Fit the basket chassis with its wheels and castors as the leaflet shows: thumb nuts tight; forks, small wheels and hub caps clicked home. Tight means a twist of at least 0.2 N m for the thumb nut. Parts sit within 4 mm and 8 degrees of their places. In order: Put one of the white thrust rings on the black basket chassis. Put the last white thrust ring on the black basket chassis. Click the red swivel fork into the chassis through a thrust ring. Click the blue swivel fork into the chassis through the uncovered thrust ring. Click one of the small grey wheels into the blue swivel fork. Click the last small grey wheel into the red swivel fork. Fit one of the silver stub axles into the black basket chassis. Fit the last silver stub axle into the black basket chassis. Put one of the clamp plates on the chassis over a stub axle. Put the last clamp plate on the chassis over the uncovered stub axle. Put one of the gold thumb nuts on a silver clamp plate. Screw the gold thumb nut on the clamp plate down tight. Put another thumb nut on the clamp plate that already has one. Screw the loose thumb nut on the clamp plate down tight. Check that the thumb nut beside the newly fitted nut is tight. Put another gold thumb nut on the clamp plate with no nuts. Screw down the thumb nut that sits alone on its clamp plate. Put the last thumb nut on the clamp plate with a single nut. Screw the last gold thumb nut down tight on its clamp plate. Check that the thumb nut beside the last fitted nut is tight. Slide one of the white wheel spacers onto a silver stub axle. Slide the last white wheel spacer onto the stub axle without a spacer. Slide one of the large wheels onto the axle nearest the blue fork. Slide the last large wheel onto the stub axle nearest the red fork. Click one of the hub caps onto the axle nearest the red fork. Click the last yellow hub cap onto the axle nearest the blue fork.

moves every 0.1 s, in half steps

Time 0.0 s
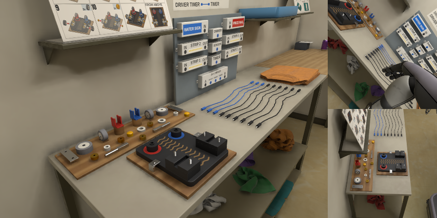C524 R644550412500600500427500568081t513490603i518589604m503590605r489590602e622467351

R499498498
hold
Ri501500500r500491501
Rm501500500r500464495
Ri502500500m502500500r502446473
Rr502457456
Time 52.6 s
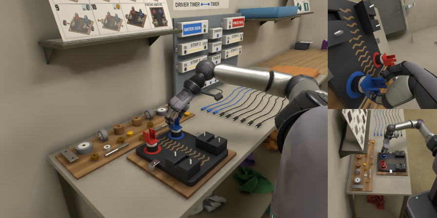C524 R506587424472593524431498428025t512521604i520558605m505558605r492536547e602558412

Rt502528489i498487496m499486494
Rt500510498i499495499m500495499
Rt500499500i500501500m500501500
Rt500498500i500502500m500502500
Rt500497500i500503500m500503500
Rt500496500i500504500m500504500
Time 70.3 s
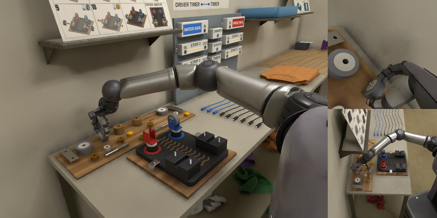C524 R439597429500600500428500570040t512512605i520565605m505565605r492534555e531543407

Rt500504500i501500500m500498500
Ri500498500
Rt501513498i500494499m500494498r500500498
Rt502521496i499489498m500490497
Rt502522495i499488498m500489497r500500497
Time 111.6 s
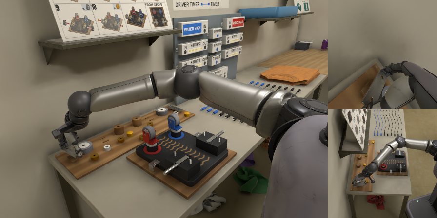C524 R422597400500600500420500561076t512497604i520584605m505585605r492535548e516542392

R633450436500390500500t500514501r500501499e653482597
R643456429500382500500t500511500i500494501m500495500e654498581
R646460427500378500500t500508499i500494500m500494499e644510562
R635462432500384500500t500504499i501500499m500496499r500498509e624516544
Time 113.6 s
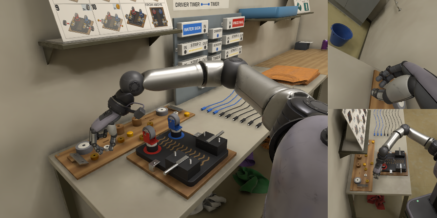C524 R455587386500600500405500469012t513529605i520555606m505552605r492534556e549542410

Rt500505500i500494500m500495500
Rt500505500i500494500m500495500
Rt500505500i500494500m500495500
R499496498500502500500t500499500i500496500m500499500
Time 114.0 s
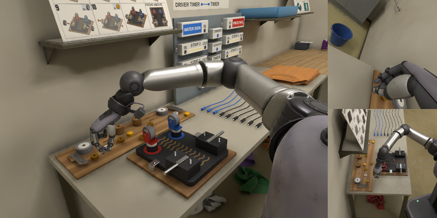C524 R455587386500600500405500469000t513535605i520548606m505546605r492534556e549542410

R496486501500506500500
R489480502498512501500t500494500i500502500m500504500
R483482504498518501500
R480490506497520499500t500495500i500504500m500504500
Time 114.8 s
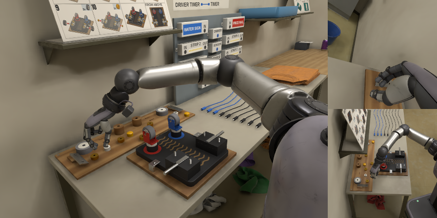C524 R450585388500600497401499487016t513525605i520553606m505553605r492534556e546540409

R480502506497524499500t500495500i500505500m500505500
R478502507497524499500
R480502509497524499500t500495500i500505500m500505500
R478502507496524501500
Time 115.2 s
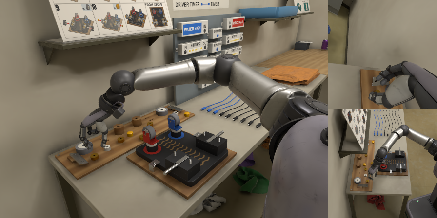C524 R447585389500600495400500501028t513520605i520559606m505559605r492534556e543539408

R478502507497526502500t500495500i500505500m500505500
R478502507497526502500
R478502507498526501500t500495500i500505500m500505500
R480502506497524499500e481502494
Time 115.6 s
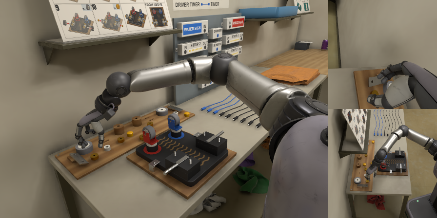C524 R443586391498600493401499515038t513515605i520565606m505565605r492534556e541538407

R480502506497524499500t500495500i500505500m500505500
R480502509496524501500
R480502509497524502500t500494500i500505500m500505500
R478502507497524502500
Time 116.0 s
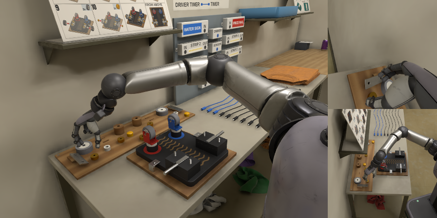C524 R440586392497600491404500526046t512510605i520569606m505569605r492534556e538539405

R478502507497526502500t500494500i500505500m500505500
R480502506497526502500t500495500i500505500m500505500
R478502507498526501500t500495500i500505500m500505500
R480502506498524501500t500494500i500506500m500506500
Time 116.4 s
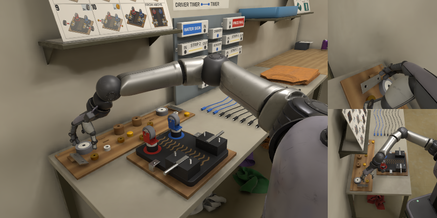C524 R437587393495599490408500539059t512504605i520575606m505575605r492534556e535538404

R478502507497524502500
R480502506497524502500t500495500i500505500m500505500
R481504508497524502500
R481502508497524502500t500495500i500504500m500505500
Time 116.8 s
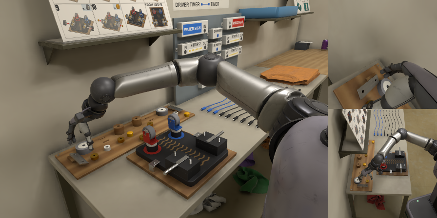C524 R433588395493599489415500552072t512497605i520582606m505581605r492534556e531538402

R478502507497526502500
R478502507497526502500t500495499i500504499m500505500e475508488
R480504506498524501500e475510488
R480506506498524501500t500495499i500505499m500505500e477508487
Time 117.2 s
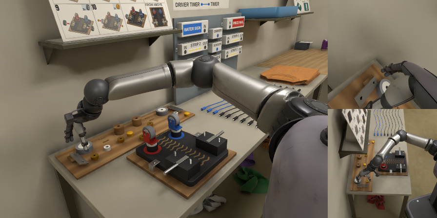C524 R430589396490599488423500563081t512492604i520586605m505587606r492534556e527538400

R483510507499522503500
R483514504498520504500
R488528503498516501500
R491538501498510501500
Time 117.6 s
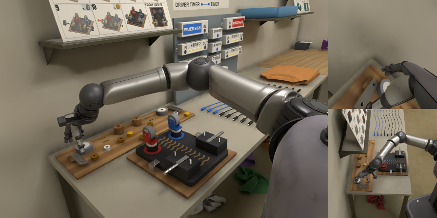C524 R427592397488599488430500571081t512489603i520589604m505589606r492534556e524539398

R496532501500506500500
hold
hold
hold
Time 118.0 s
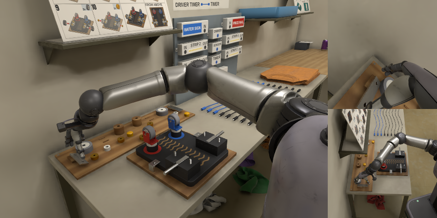C524 R427595398488599488431500572081t512489603i520589604m505589606r492534556e523541397

hold
R499510496
R498522494502498499500
R499528496
R499528496
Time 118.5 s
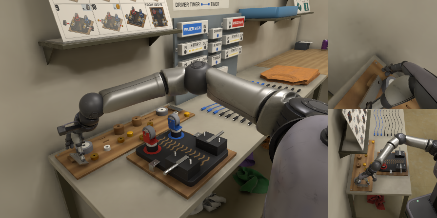C524 R426598398488599488431500572081t512489603i520589604m505589606r492534556e522542397

R501526497
R502524496
R501518497
hold
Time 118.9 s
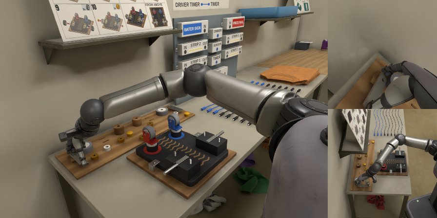C524 R426602397488599489430500572081t512489603i520589604m505589606r492534556e522543397

hold
Rt500506502i500494501m500496500
Rt500507502i500493501m500495500
Rt500506501i500494501
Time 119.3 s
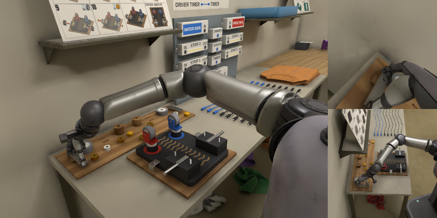C524 R426602397488599489430500572081t512493604i520586605m505586605r492534556e521543397

Rt500499500i500500501m500496500
Rt500501500i500497501m500499500
Rt500507502i500494501m500498500r500500499
Rt501514502i499491501m500496500r500500497
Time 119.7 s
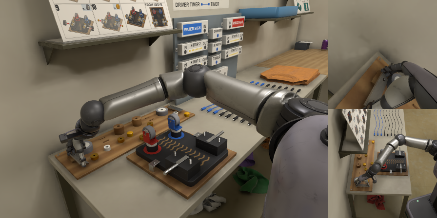C524 R426602397488599489430500572079t512494604i520585605m505585605r492534556e521543397

Rt501517503i499490502m500494501
R502498496t501515502m500493500
Rt500514502i499490502r500500498
Rr500500498
Rr500500498
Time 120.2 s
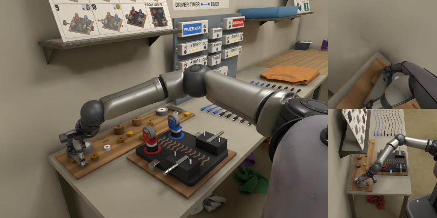C524 R426602397488599489430500572076t513496605i520585605m505585605r492534551e522543397

hold
Rm500492501r500500498
hold
R503494498502498499500
R510466493502492499500r500501498
R521438488503480501500e531476517
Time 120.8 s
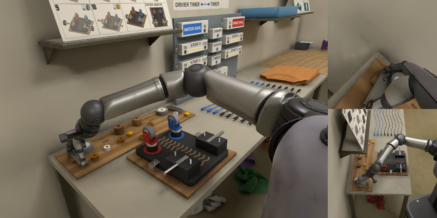C524 R427602397489599489430500571076t512496605i520584605m505584606r492534549e522543397

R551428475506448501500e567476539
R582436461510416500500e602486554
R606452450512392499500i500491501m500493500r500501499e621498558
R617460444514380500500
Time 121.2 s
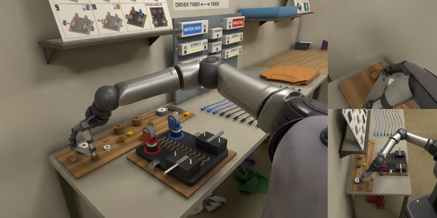C524 R437592393493599490409498542076t512496605i520584605m505584606r492535548e535540404

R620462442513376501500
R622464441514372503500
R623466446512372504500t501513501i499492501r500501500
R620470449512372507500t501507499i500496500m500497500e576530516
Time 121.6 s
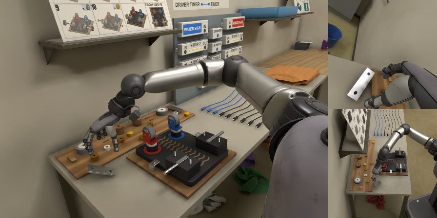C524 R454588386498600494401497485057t513508607i520576606m505578606r492536547e551541410

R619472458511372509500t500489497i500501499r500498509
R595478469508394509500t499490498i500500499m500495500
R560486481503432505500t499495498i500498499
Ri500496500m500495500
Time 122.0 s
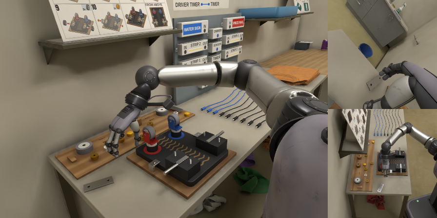C524 R471584380496600498429496430059t513503605i520574605m505574606r492534555e560545411

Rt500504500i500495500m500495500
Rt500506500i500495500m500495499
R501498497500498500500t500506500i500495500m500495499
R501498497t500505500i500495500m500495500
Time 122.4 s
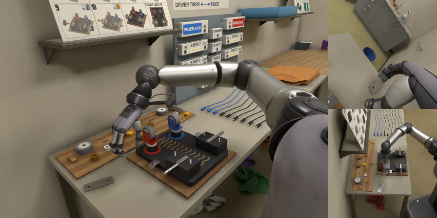C524 R473583380496600498436496424047t513509604i520568605m505567605r492534556e560545411

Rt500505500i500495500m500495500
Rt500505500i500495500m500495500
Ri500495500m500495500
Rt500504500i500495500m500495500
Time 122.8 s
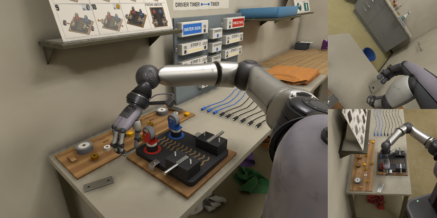C524 R473583380496600498436496423035t513514604i520562605m505561605r492534556e560545411

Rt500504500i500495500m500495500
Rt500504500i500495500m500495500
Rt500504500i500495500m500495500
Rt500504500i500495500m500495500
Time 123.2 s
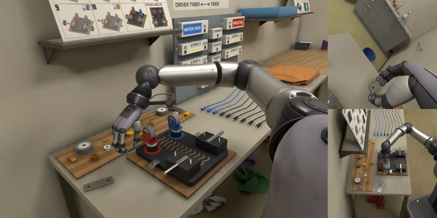C524 R473583380496600498436496423025t513518604i520555605m505555605r492534556e560545411

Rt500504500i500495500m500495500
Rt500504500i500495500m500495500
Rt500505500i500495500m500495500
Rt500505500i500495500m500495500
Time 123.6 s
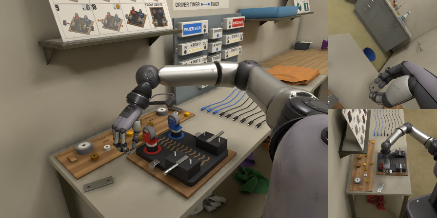C524 R473583380496600498436496423014t513523604i520549606m505549605r492534556e560545411

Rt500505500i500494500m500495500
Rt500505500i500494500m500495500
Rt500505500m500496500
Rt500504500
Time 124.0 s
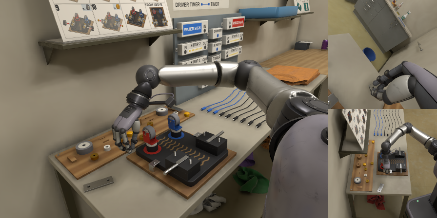C524 R473583380496600498436496423002t513529604i520543606m505543605r492534556e560545411

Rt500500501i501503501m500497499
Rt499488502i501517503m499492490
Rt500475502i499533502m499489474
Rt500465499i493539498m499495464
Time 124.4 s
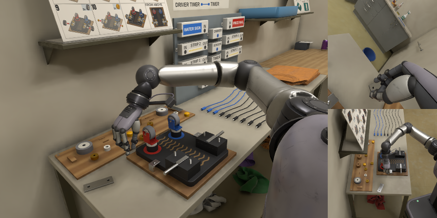C524 R473583380496600498436496423014t512520607i521558609m504534594r492534556e560545411

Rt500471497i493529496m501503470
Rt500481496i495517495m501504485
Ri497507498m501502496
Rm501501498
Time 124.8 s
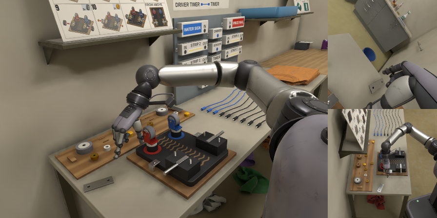C524 R473583380496600498436496423058t513491604i514586605m505535565r492534556e560545411

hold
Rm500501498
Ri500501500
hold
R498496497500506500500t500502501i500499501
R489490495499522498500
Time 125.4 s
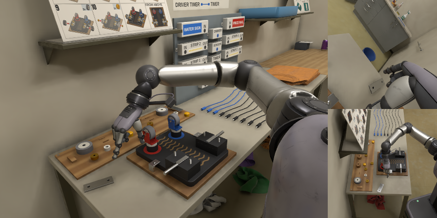C524 R473583380496600498435496424061t513490603i513589604m505537562r492534556e560545411

R483488492496542498500t500505501
R474494491495562496500t500503501i500497501
R470504489493574497500t500503501i500495502
R468512488492580496500t500507501i500490502m500500499r500500499
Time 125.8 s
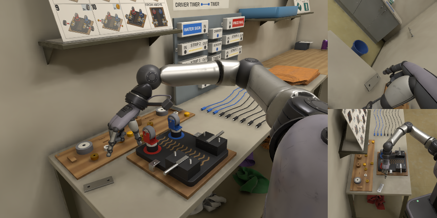C524 R469583379497600497417496444055t513493604i513585605m505537562r492534556e560543411

R467516486491582497500t500504500i500495499m500500501r500500499
R465518488492584498500t500503498m500500501r499500500e479492497
R465518488492586498500t500502496r500500501
R465518488492586498500t500503496i500499496
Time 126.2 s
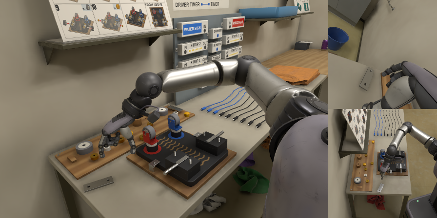C524 R464586377498600494401497486046t513499603i513579604m505536563r491534555e558542411

R465516488491586501500t500504501i500496500m500500499r500500499
R467518486491586501500t500500499i500497495r500500499
R467518486492586503500t500503494i500497494e439490488
R468518488491586504500r500500501e430492482
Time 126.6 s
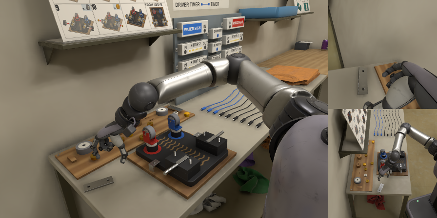C524 R459589375495599491405498531041t513503601i513574600m505537562r492534555e549539409

R466518489492586506500t500503494i500497494e426498480
R466518489492584506500t500504494i500496494
R467518486493584505500t500504495i500496495
R469522487493580505500t500504496i500496497
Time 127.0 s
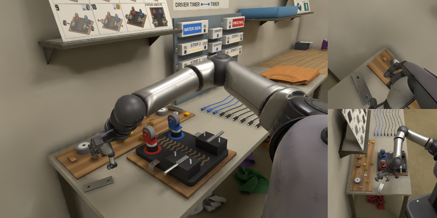C524 R454592374489599490429499570033t513508593i513570592m505536562r492534556e537539405

R474530486493570505500t500505498i500496499
R480542489496554505500t500503499i500498499r500500499
R488546493498536504500t500500499i500499500
R492534496t500501500i500499500e476520490
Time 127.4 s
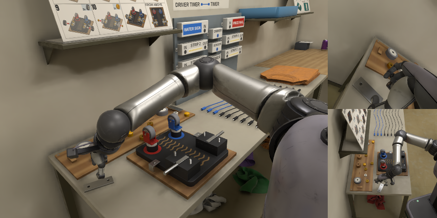C524 R450597372484598492455500589028t513512591i513567591m505536562r492534555e527540400

R498520497500508500500t500505499i500496499m500500499r500500499
Rt500501500i500499500m500500501r500500501
Rm500500501r500500501
Rt500499500
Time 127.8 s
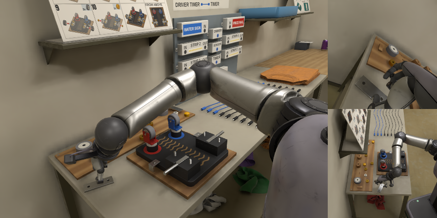C524 R449600372483598492458500591026t513513590i513565591m505536563r492534556e526542400

hold
R502504499
R502518499
R503532501
R502540499
